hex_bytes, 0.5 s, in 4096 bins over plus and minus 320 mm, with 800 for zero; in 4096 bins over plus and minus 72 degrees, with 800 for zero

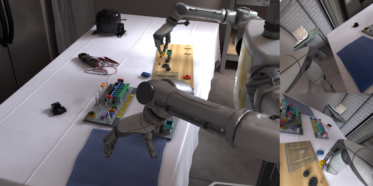R 116 747 1585, 0 100 1, -87 1 -49, 1, tips 16 38 134, 18 62 136, 7 49 68, -12 46 61. L -27 618 660, 0 100 0, 99 0 -15, 104, tips 9 10 133, 25 -112 135, 6 -113 135, -11 -113 131. Base. Camera 875, 0 54 84, 100 1 0

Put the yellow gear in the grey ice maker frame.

943B408078067FD639FFF8008008008008008008008008008008008007FE7FF801800800800000800800800800800800800800800800800800800800800
